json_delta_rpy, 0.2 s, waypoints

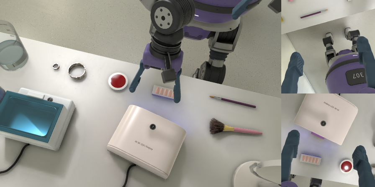R 621 -113 211, 41 0 -91, 1 -100 0, 100. L 437 84 344, 0 0 -100, 0 -100 0, 100. Camera 895 -106 783, -41 -7 -91, -24 97 4

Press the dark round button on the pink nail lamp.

{"right": {"position": {"x": -15.5, "y": -3.9, "z": 5.2}, "rotation": {"roll": 0.0, "pitch": 0.3, "yaw": 0.0}}, "left": {"position": {"x": 0.4, "y": -0.1, "z": -0.2}}}
